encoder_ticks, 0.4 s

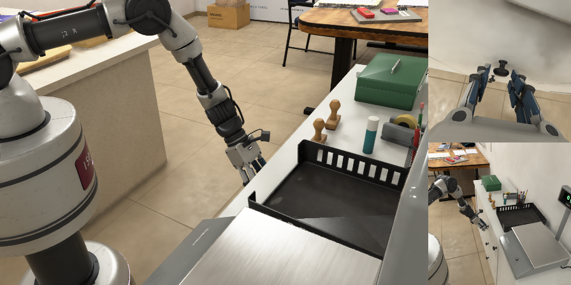R joints -6 75 83 -90 28 -46, 628 -62 662, 37 -43 -82, -71 -70 5, 48. Torso joints 24. Camera 384 -825 1336, 12 84 -54, 98 -18 -7
1985,2901,2996,1028,2362,1525,48,24

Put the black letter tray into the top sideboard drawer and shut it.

1986,2904,2994,1025,2361,1526,23,24
